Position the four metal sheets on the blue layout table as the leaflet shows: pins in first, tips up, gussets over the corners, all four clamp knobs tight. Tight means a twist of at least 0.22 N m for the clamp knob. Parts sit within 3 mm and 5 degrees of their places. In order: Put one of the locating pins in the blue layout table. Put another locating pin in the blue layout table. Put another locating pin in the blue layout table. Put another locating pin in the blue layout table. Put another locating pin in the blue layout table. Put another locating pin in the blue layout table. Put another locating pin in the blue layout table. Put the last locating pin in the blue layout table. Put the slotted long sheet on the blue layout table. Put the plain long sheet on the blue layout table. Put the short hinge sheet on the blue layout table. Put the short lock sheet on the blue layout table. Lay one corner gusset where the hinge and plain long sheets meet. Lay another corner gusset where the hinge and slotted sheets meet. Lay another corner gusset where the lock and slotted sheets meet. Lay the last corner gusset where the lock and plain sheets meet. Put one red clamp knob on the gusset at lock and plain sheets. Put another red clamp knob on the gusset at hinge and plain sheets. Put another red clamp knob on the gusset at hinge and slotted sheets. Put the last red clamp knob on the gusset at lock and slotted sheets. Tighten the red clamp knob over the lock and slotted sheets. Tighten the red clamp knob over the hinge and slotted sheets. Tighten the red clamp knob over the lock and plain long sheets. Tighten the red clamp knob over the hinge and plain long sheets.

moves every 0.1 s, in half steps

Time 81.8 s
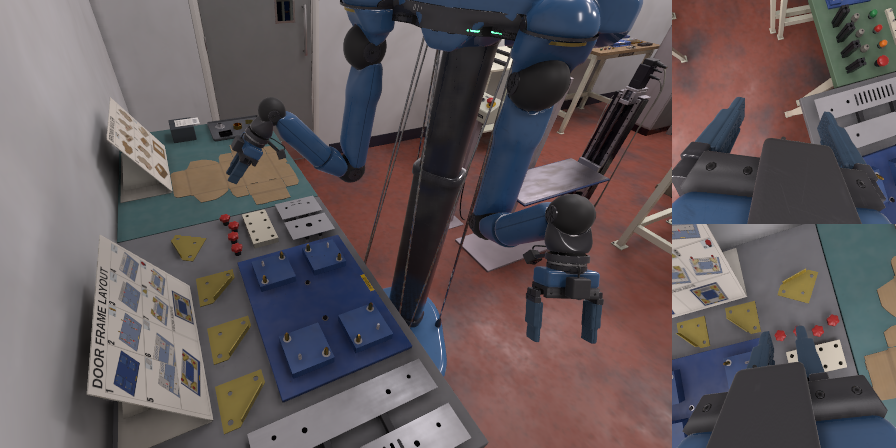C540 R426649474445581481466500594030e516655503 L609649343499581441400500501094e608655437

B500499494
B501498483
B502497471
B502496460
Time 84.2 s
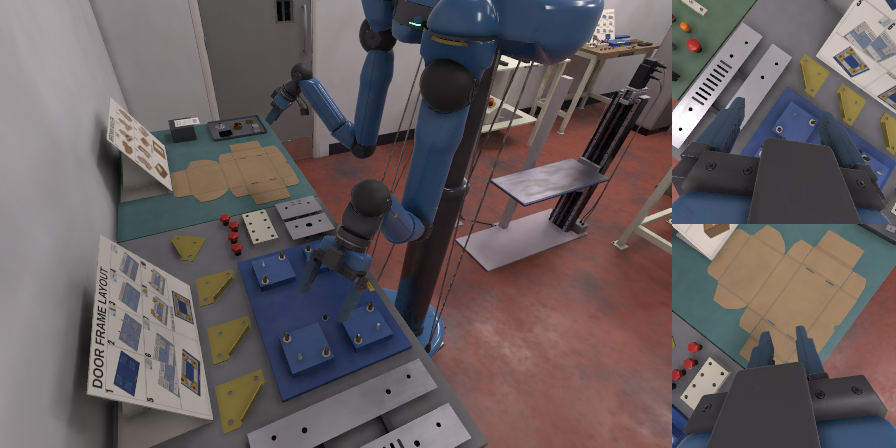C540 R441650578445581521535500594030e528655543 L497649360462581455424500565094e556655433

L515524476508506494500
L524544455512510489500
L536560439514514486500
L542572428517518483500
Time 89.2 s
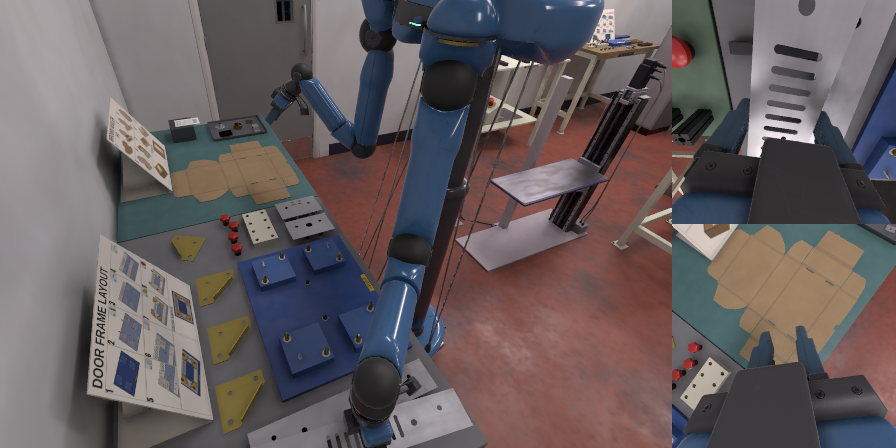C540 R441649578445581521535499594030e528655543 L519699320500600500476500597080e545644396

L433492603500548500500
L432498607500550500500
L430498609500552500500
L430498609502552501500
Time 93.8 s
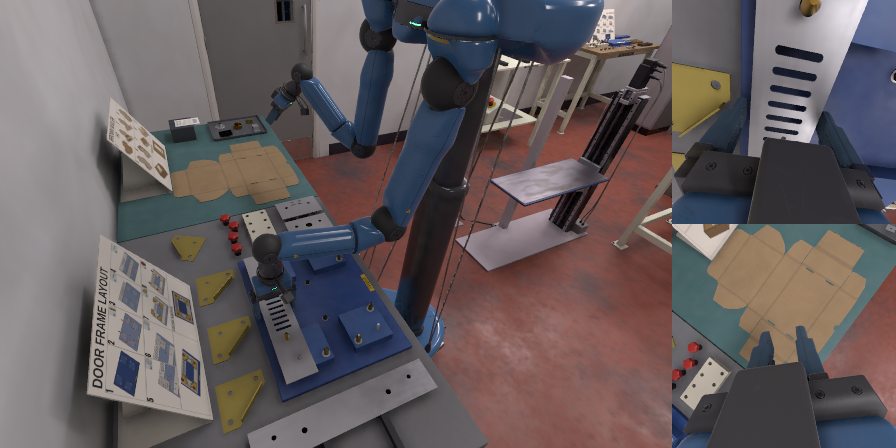C540 R441650578445581521535500594030e528655543 L463712403500600500591500541094e539652430

hold
L500494500
L502480501
L504464498500498500500
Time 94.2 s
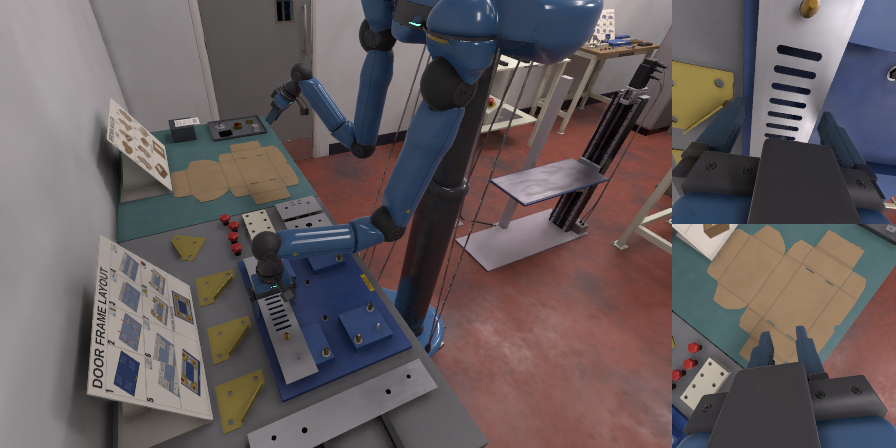C540 R440650578445581521535500594030e528655543 L463708403500600500591500541094e538652430

L512454486500490500500
L523452467500478500500
L543464442500460500500
L562480419500446500500
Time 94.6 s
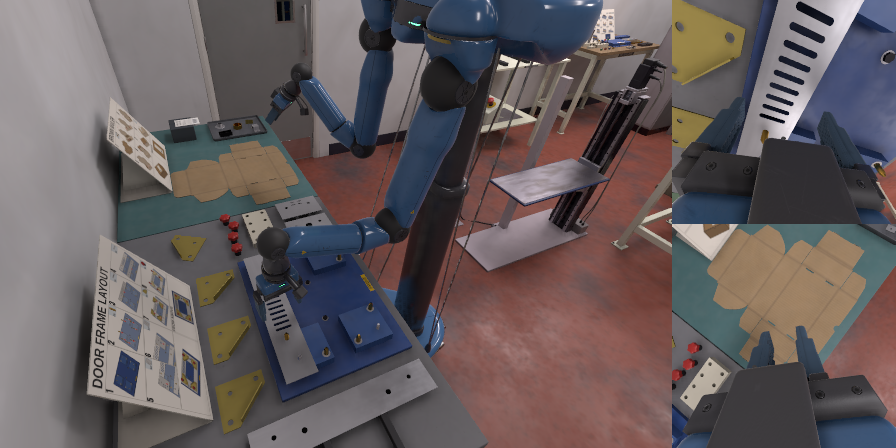C540 R440650578445581521535500594030e528655543 L470700393500600500579500561094e541653428

L571492405500436500500
L575498401500432500500
L576502399501432498500
L574502398501432498500
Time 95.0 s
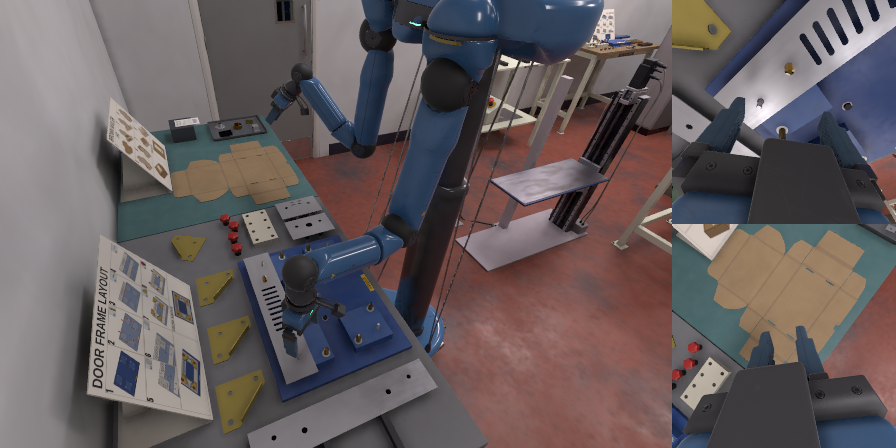C540 R441650578445581521535500594030e528655543 L487699371500600501538499592094e545653425

L573500400498432499500
L573500400498432499500
L573502400498432499500
L571504403498434499500
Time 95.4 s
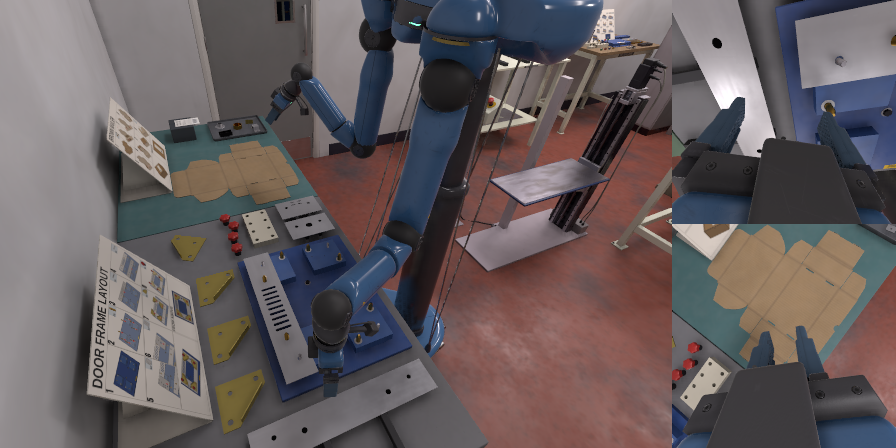C540 R440650578445581521535500594030e528655543 L503699349500600501487499599094e546652417

L561512418498444499500
L547520435498456499500
L528528461500474500500
L511530483500490500500
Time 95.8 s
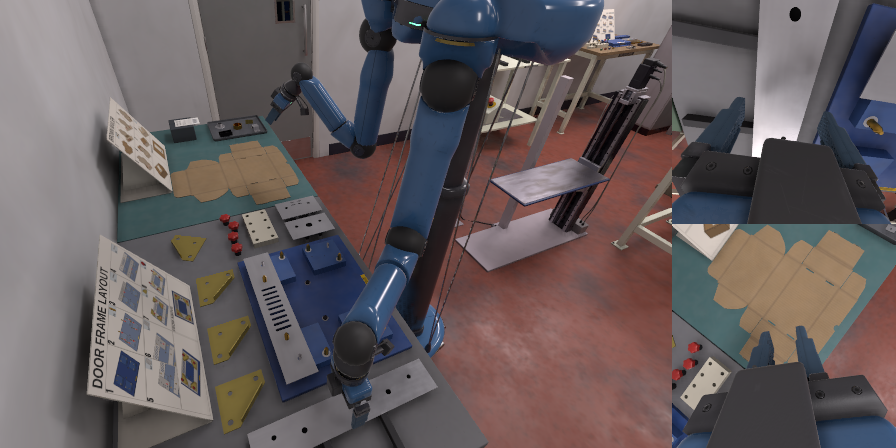C540 R441649578445581521535500594030e528655543 L512705337499600501460499592094e546650409

L504518495498496499500
L500504500
hold
hold
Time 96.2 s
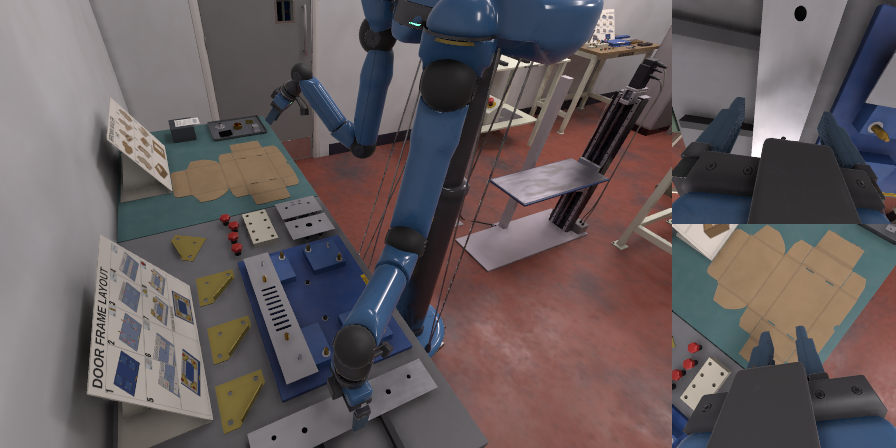C540 R440650578445581521535500594030e528655543 L512706337500600500459500591094e546650409

L502496501
L502492501499502502500
L503494500
hold
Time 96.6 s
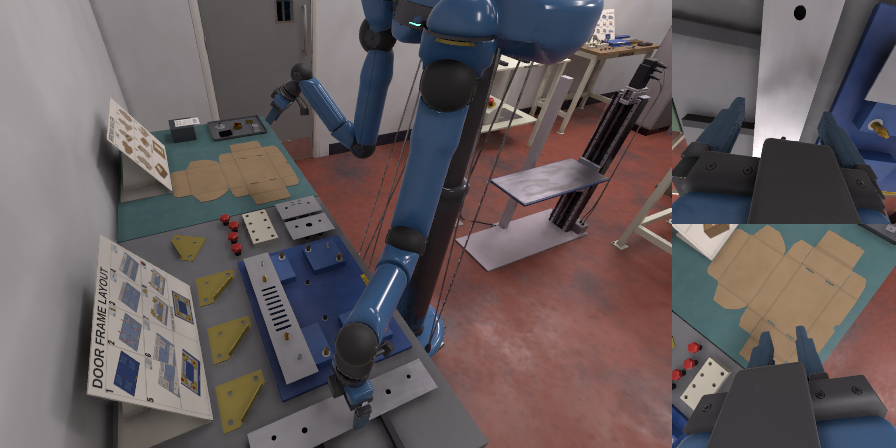C540 R440650578445581521535500594030e528655543 L513705337499600500459500591094e547650410

hold
hold
L499520502498498499500
L499540502
L502548501501500498500
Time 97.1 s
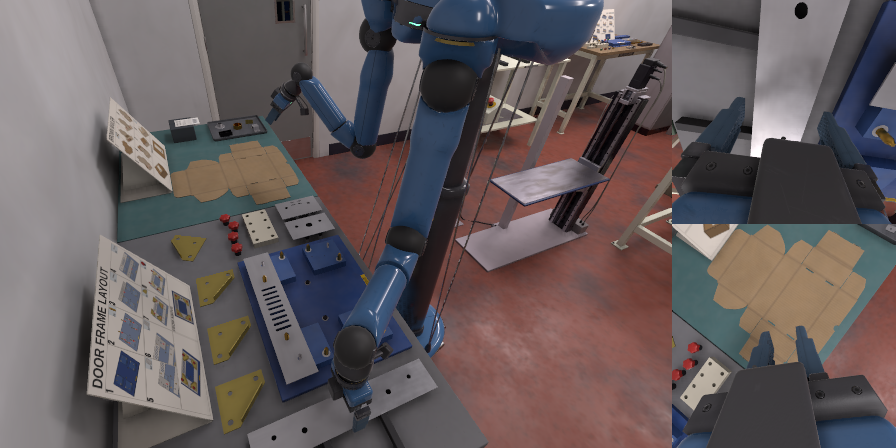C540 R441650578445581521535500594030e528655543 L513709337500600499459501591094e547650410

L502544501
L500526500
hold
hold
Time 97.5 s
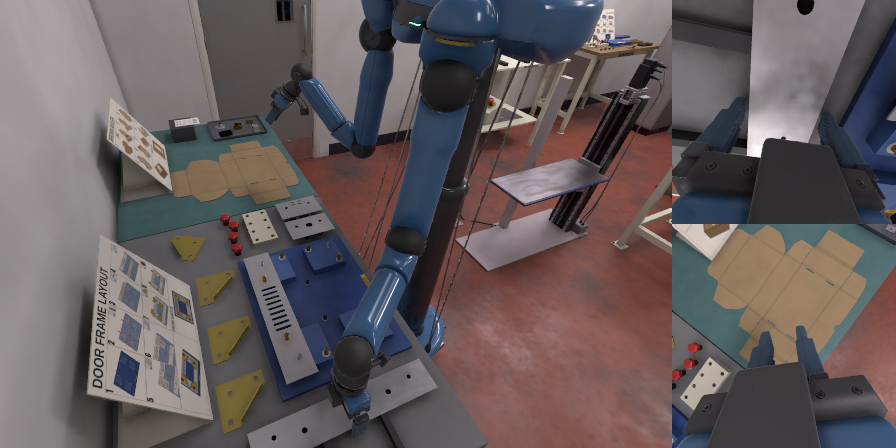C540 R440650578445581521535500594030e528655543 L513716337500600500459500591094e546650409

L500498500500498500460
L500498500500498500460
L500498500500500500460
hold
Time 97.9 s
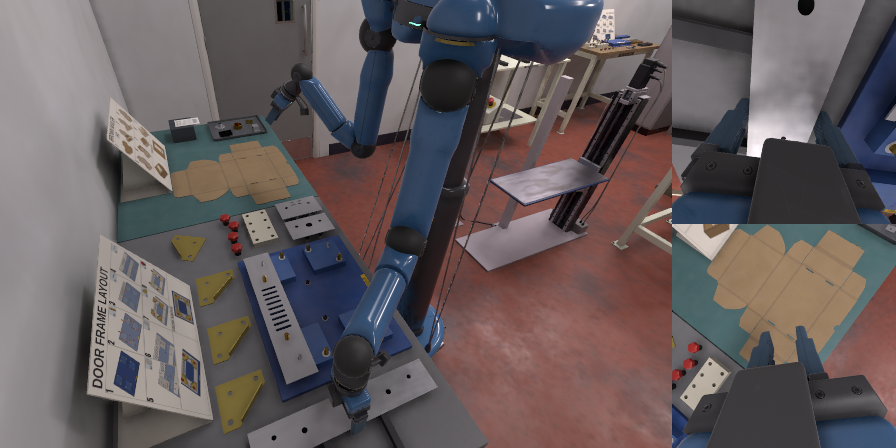C540 R440650578445581521535500594030e528655543 L513715337500600500458500591080e546650409

L500500500500500500460
L500500500500500500490
L500500500500500500490
L500500500500500500490
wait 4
L500482500
L502460501
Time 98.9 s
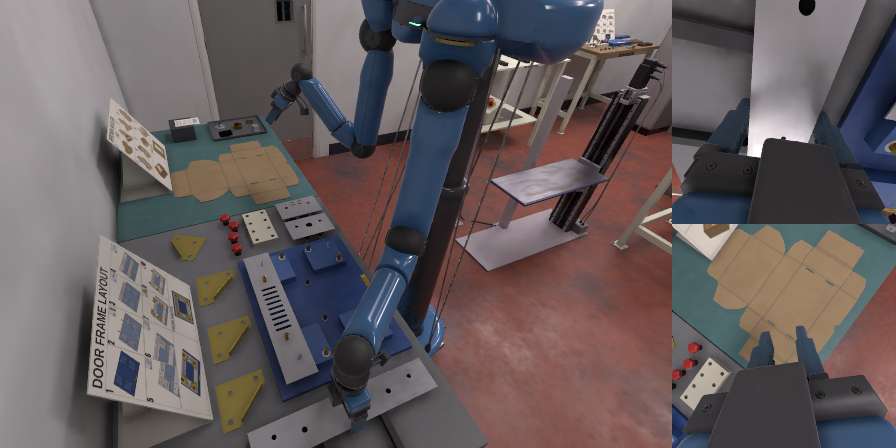C540 R440650578445581521535499594030e528655543 L513714338501600500458500591080e547650410

L498432506500496500500
L495416519500490500500
L487434541499478502500
L480462564500464500500
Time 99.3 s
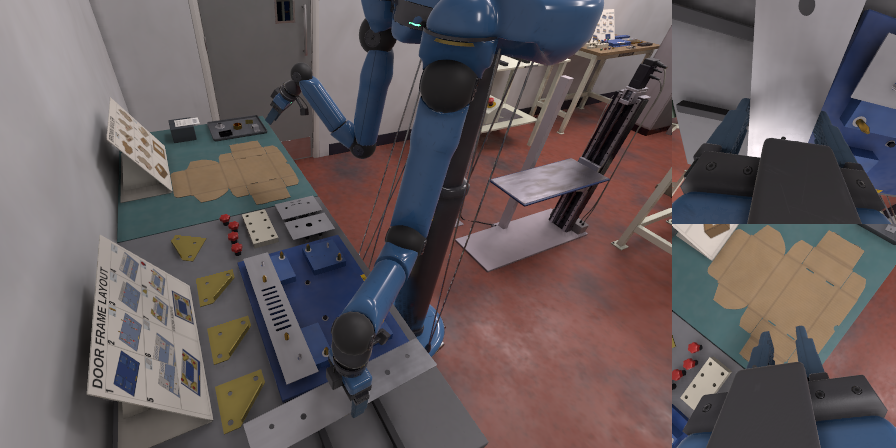C540 R440649578445581521535499594030e528655543 L511700342500600500450500586080e547651413

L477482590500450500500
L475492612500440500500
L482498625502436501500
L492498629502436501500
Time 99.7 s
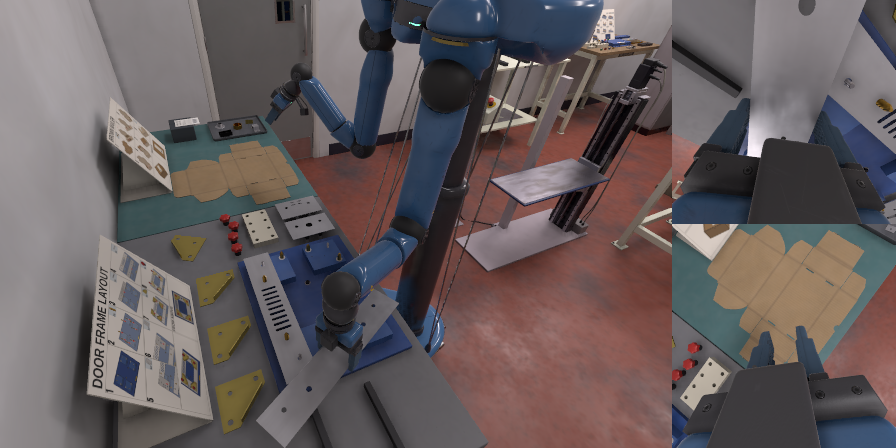C540 R440650578445581521535499594030e528655543 L506698365500600499416501555080e553654428

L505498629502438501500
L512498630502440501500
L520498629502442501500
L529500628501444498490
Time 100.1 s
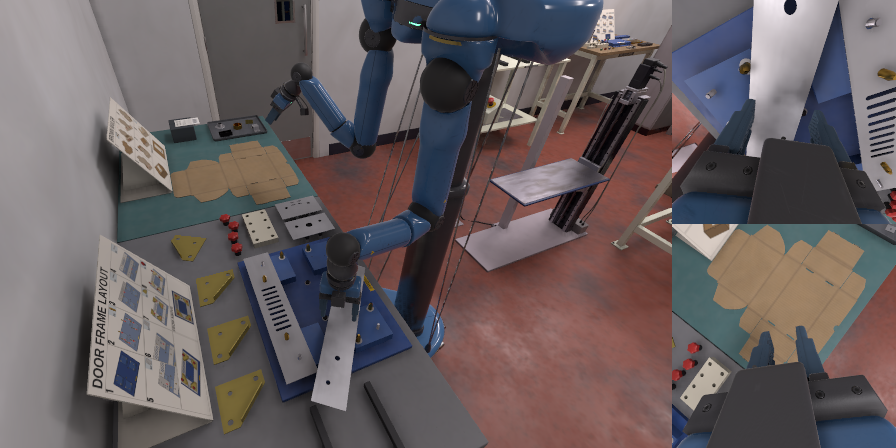C540 R440650578445581521535499594030e528655543 L508698393500600499400500510070e568654444

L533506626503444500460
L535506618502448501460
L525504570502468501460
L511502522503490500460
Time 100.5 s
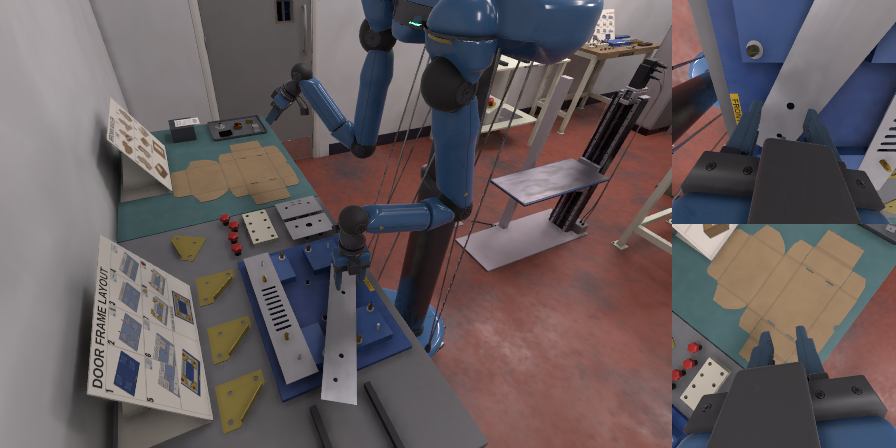C540 R441650578445581521535500594030e528655543 L515698416500600499403499475047e587650449

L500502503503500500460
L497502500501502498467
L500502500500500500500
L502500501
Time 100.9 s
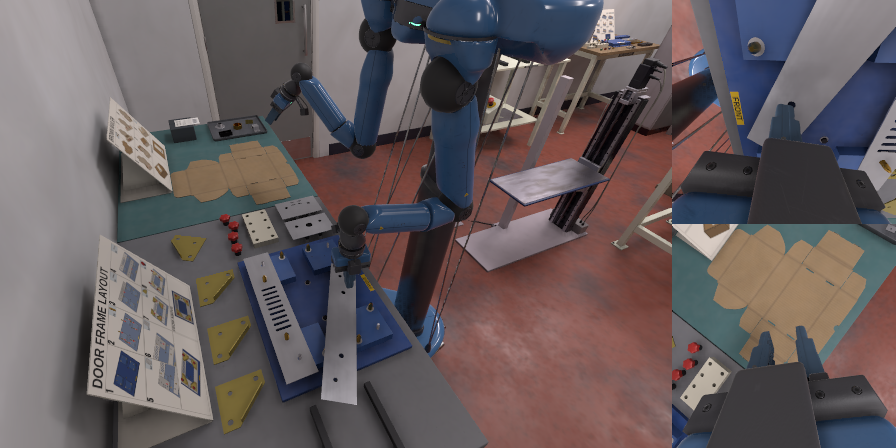C540 R440650578445581521535499594030e528655543 L514699416500600499403500474000e587650449

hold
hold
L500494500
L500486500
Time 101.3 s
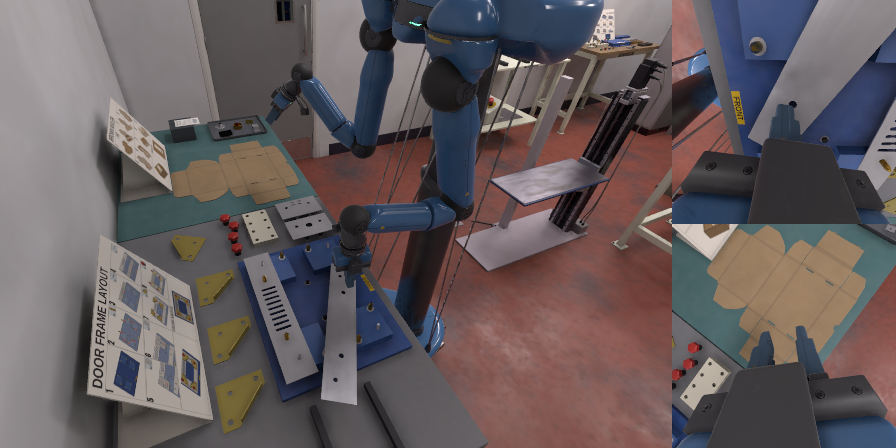C540 R441650578445581521535500594030e528655543 L515698417500600499403500474000e587650449

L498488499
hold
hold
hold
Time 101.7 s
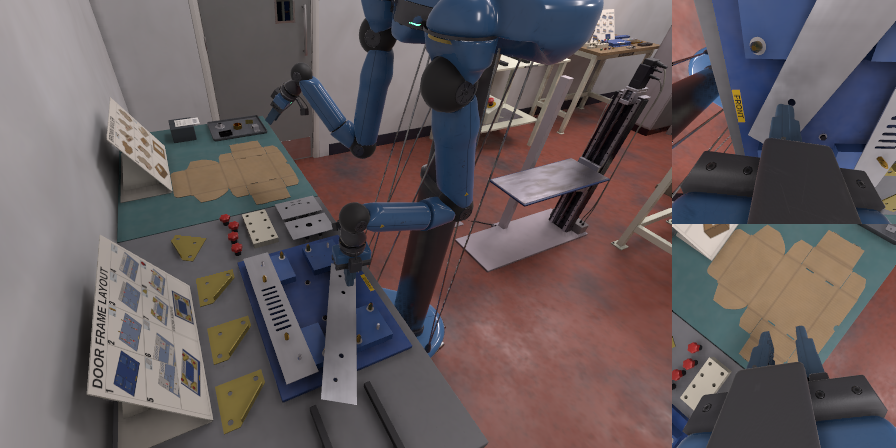C540 R440650578445581521535500594030e528655543 L515697416500600499403500474000e587650449

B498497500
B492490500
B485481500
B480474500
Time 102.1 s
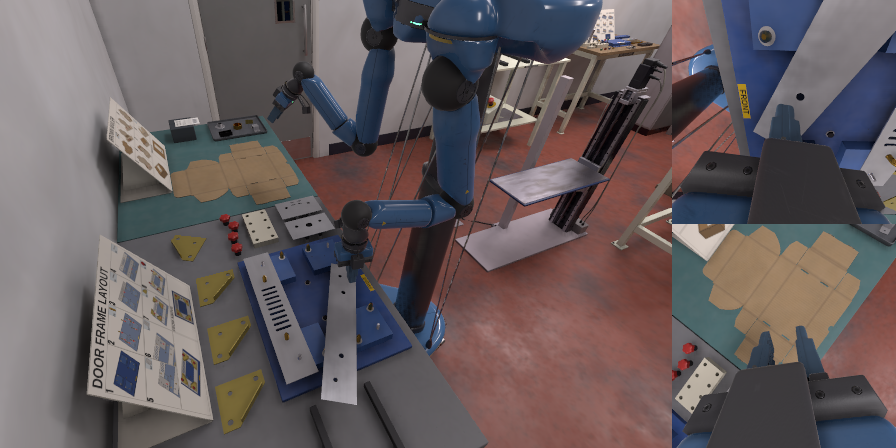C540 R443649583445581521535499594030e530655548 L517697422500600500403500474000e589650454

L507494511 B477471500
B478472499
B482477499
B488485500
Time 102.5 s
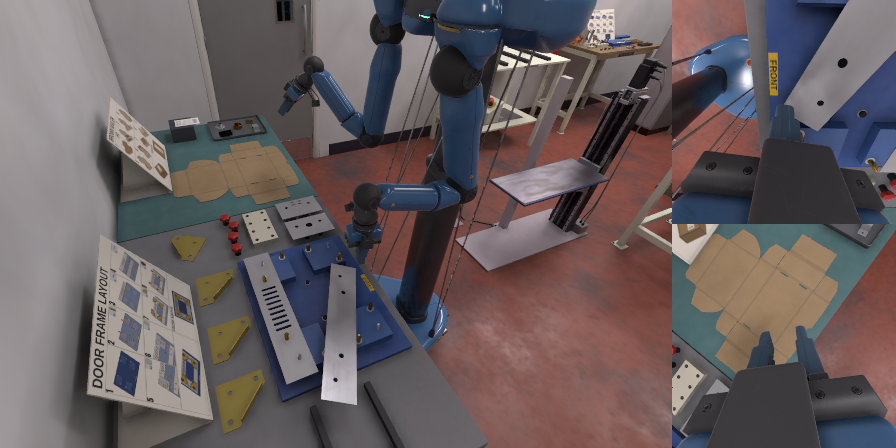C540 R450650600445581520535500594030e536655562 L524696438500600499403499474000e595650468

B495494501
hold
hold
hold
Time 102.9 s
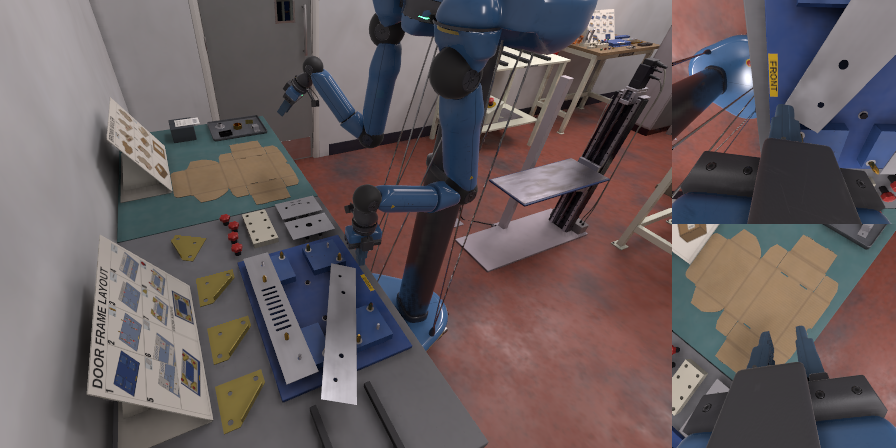C540 R449649598445581521535499594030e537655564 L523697436500600500403500474000e596650470

hold
hold
hold
hold
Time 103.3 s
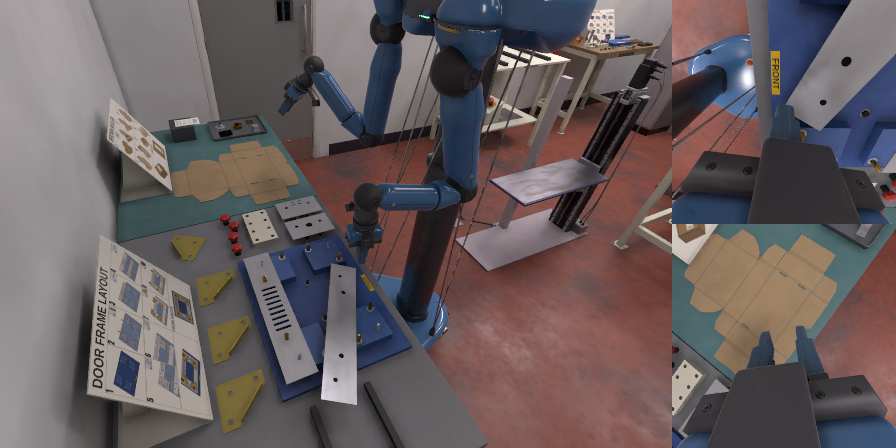C540 R450650600445581521535500594030e537655564 L524696438500600499403500474000e596650470

hold
L490502484500502500540
L479500469499504502540
L467498449497508500540
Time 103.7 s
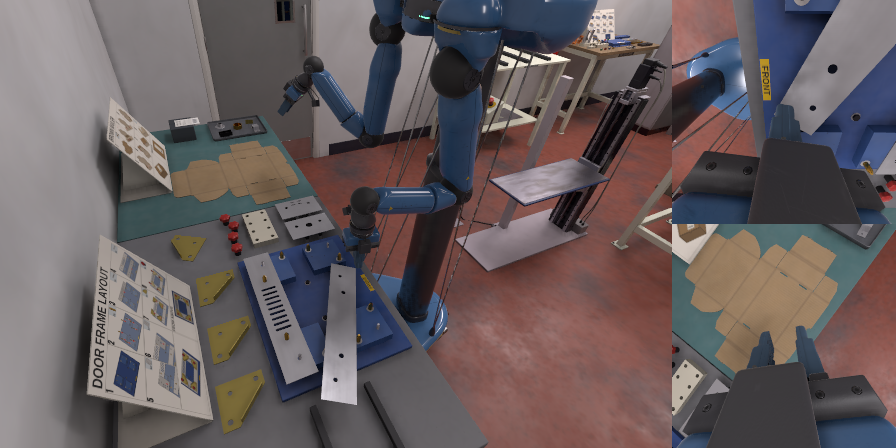C540 R450649599445581521535499594030e537655564 L521697432499600499403499477000e593651470

L457500430497510500540
L448502410496512502540
L448502397495516503540
L457502389495518503540
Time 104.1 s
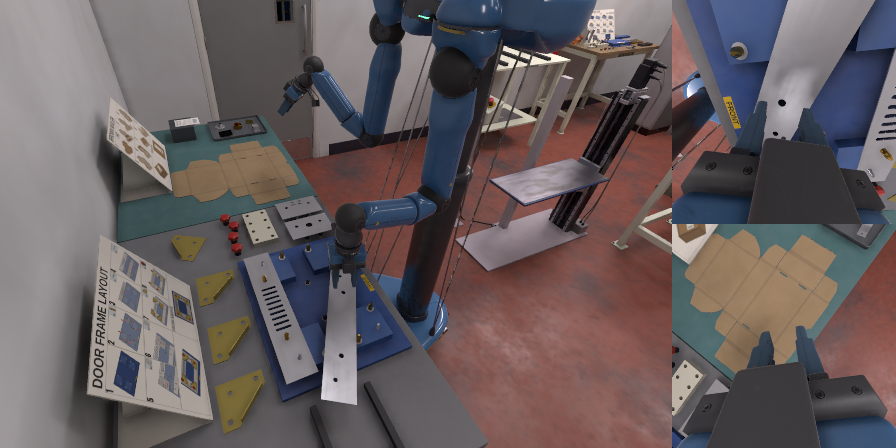C540 R449650599445581521535500594030e537655564 L510697412498600497401497487049e576655463

L468502388495520503540
L486500395495520503538
L501500408493518502500
L509500432495514503500
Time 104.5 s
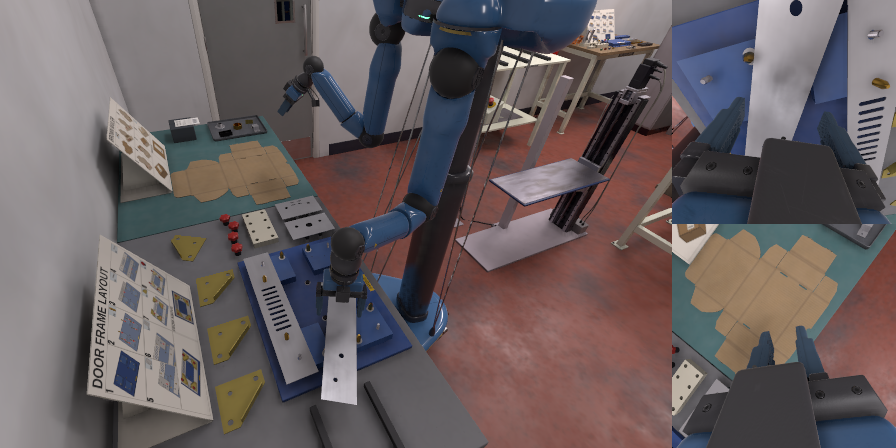C540 R450650599445581521535500594030e537655564 L508698390495600494400495501094e564655453

L512500458496510502500
L507500480
hold
L500500500499500502500
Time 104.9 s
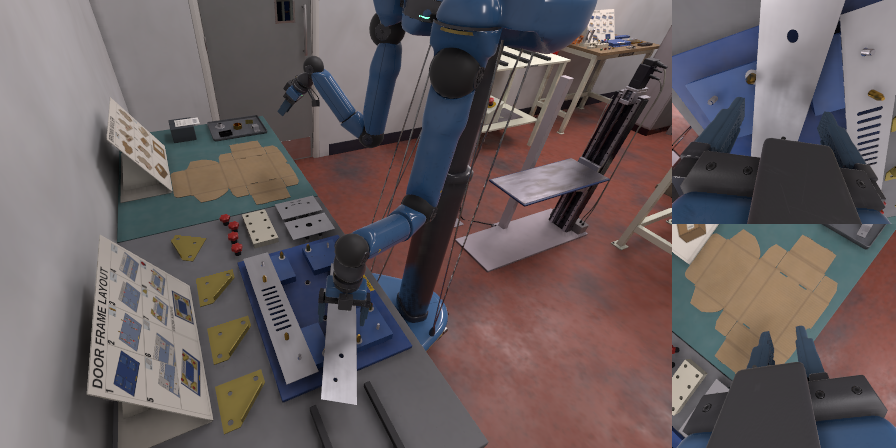C540 R450650599445581521535500594030e537655564 L509698386494600493400494505094e562655450

hold
hold
L502518504
L504538508500498497500
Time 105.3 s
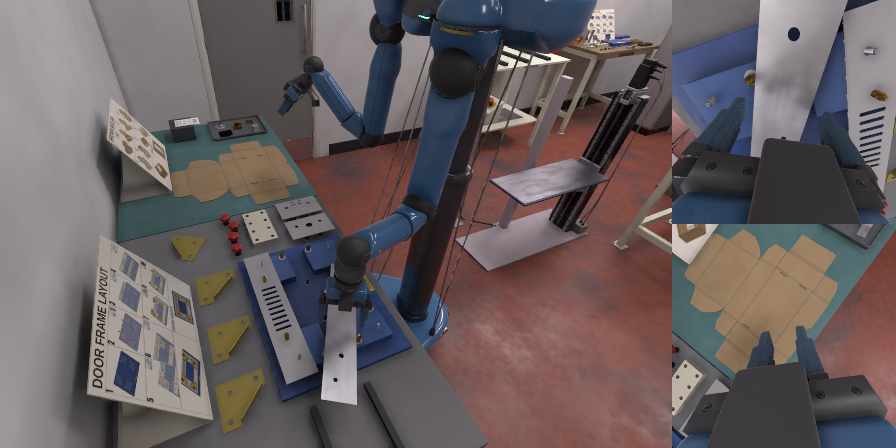C540 R450650599445581521535500594030e537655564 L509701386494600492400494505094e563655451

L502546507
L500542500
L500524500
L500506500
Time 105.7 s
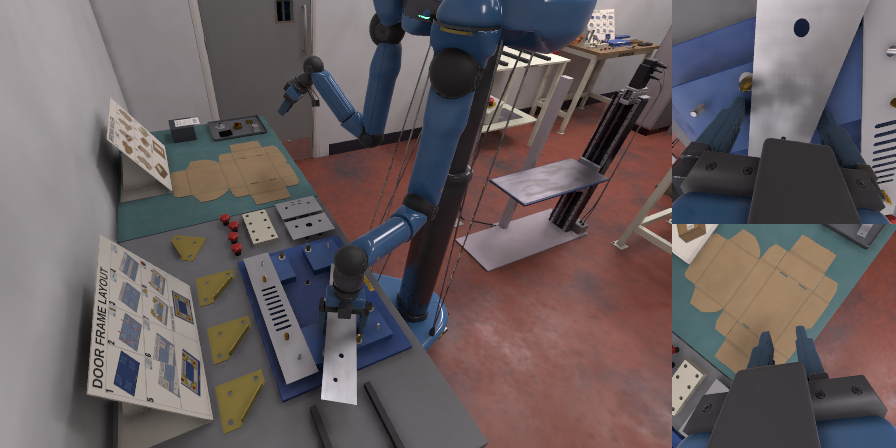C540 R450650599445581521535500594030e537655564 L509708387495600492400495504094e564655452

hold
L500500500499500502460
L500500500500500500460
L502498501500500500460
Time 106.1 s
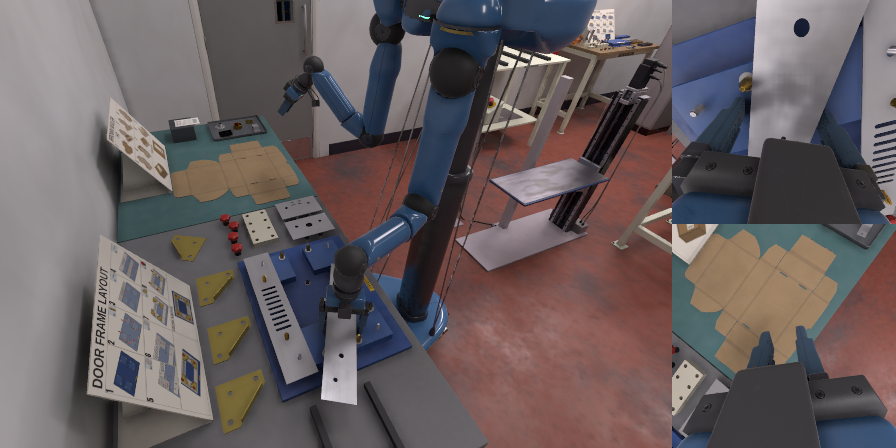C540 R450650599445581521535500594030e537655564 L509708387494600492400495504089e564655452

hold
L500500500500500500460
L500500500500500500490
L500500500500500500490
L500500500500500500490
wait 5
L500484500
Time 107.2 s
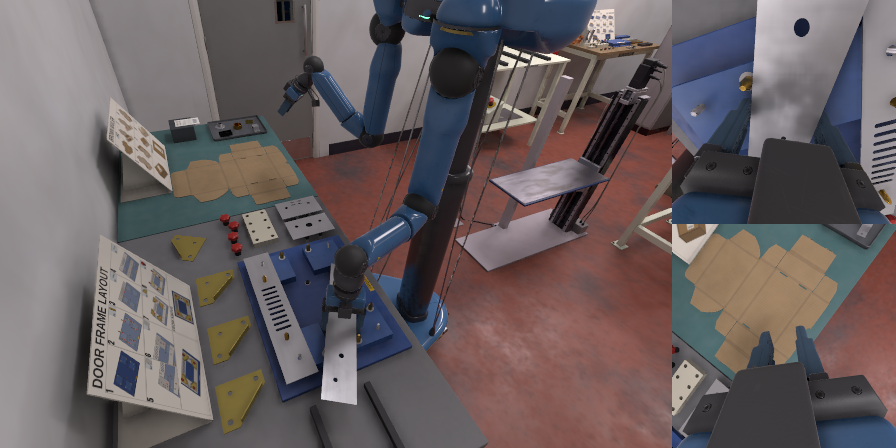C540 R450650599445581521535500594030e537655564 L509708387494600492400495504079e564655453

L502464501
L504448511501496498500
L510442532502488494500
L520456563503478490500
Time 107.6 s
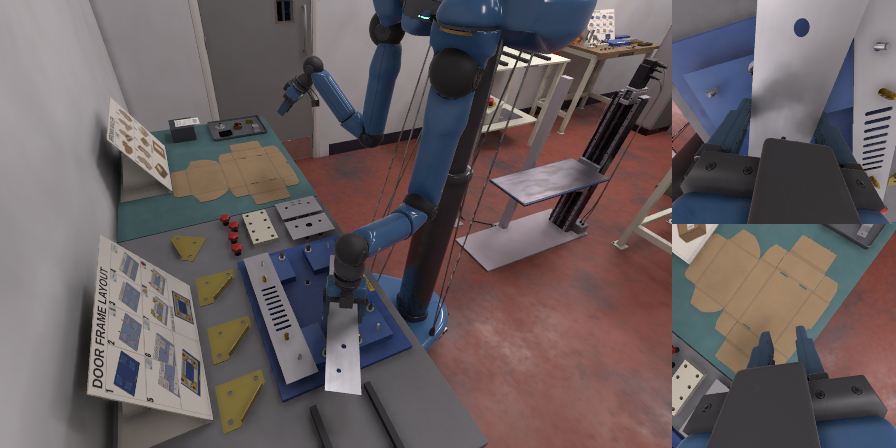C540 R449649599445581521535499594030e537655564 L510699390497600492400497499079e565655453

L530476592507468488500
L534494609510462485500
L534504612513462485500
L530514598512468489500
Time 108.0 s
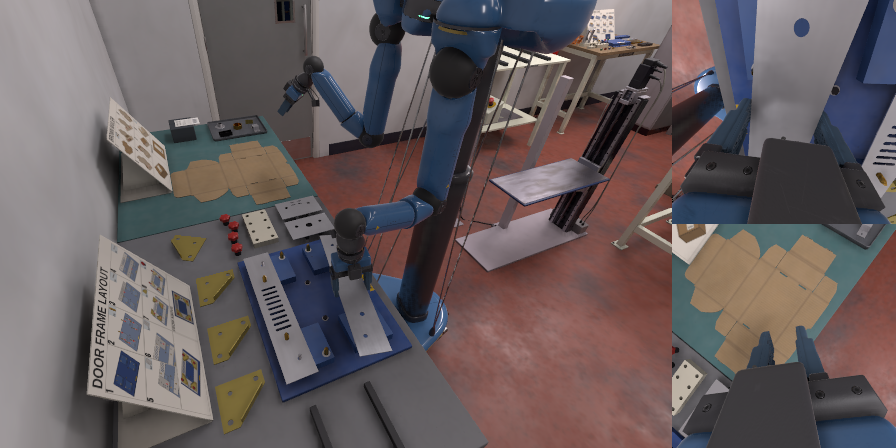C540 R450650599445581521535499594030e537655564 L517697412509600499404508472079e573655461

L523522576509474492500
L513528547507484495500
L506528521505494497500
L502516507
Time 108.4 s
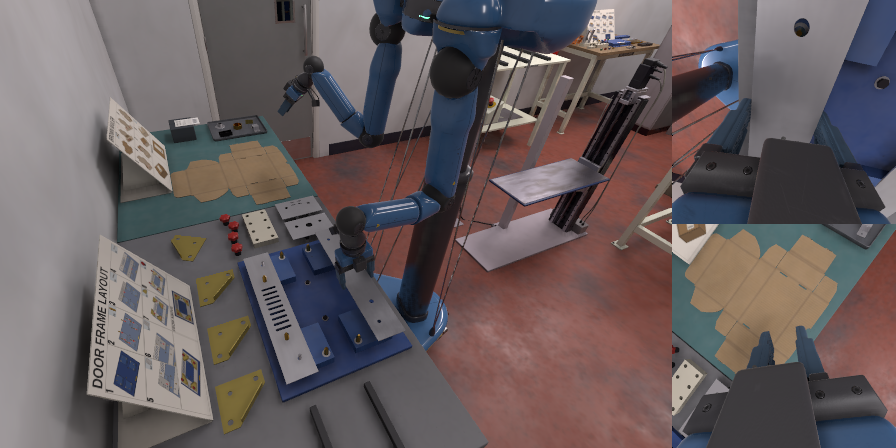C540 R450650599445581521535500594030e537655564 L521703424513599505410514460079e579654465

hold
hold
hold
hold
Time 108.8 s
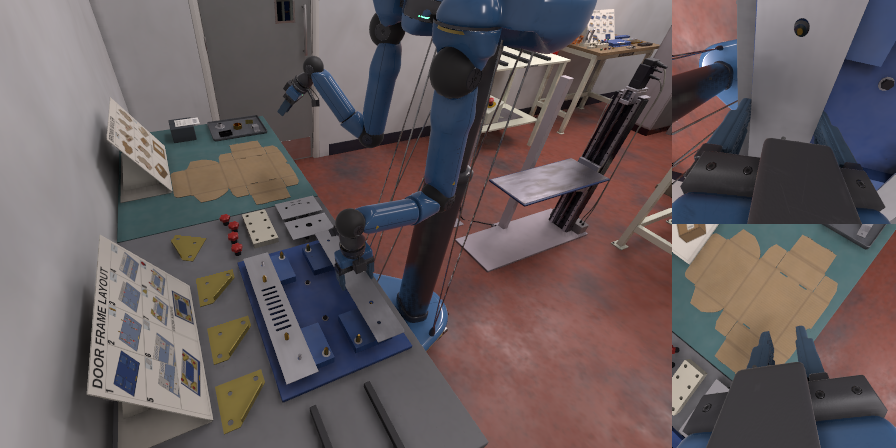C540 R450650599445581521535499594030e537655564 L520704424513599506410514460079e579654465

hold
L502496501
hold
L500496503
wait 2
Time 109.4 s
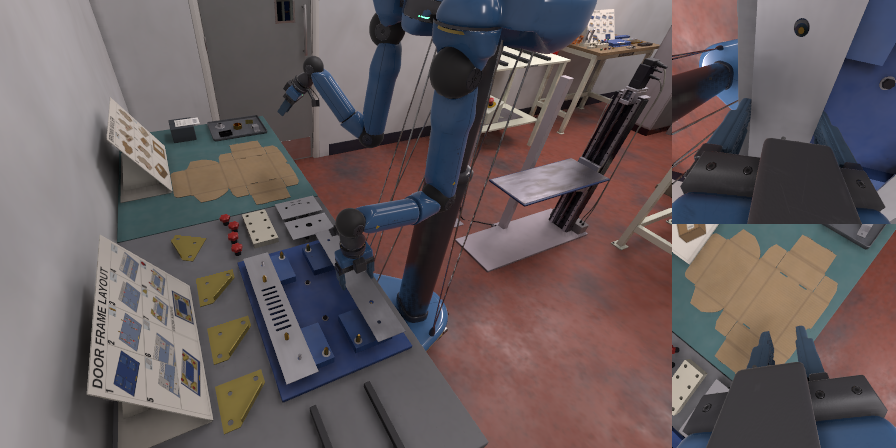C540 R450650599445581521535500594030e537655564 L521704424513599506410514460079e579654465

hold
hold
L499496502501498498500
L497498503503498497500
L499504502
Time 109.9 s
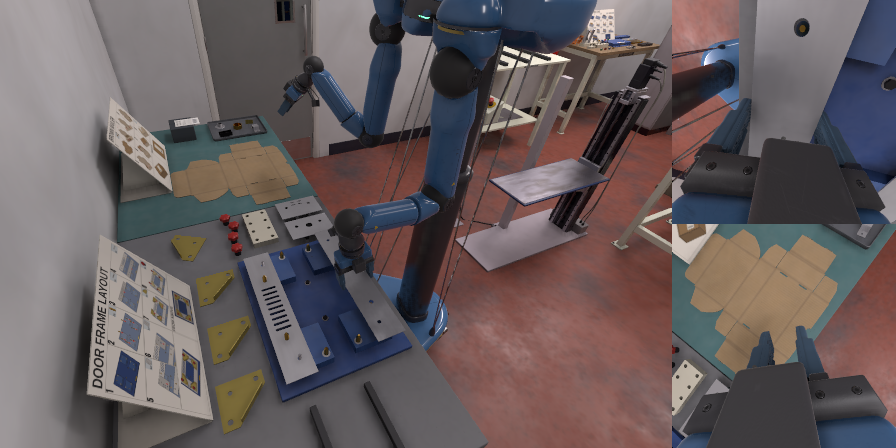C540 R450650599445581521535499594030e537655564 L520704425515599507410516459079e578654464

L500506500
L500506500
L499508502
L499508502
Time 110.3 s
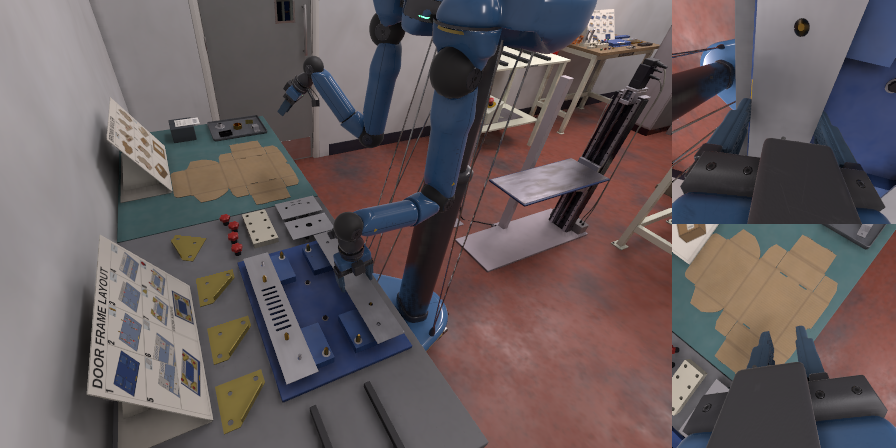C540 R450650599445581521535500594030e537655564 L520707425515599507410516459079e578654464

L500506500
L500506500
L502508501
L502508501
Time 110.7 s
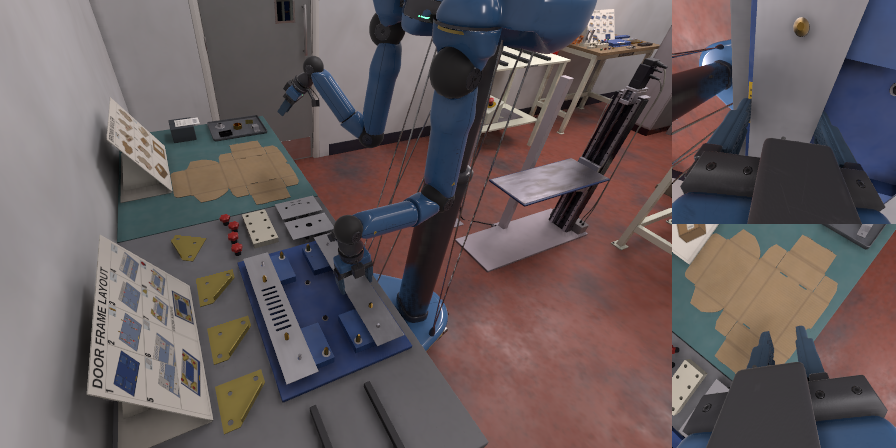C540 R449650599445581521535499594030e537655564 L520709425515599507410516459079e579654464

L500506500
L500506500
L500506500
L500506500
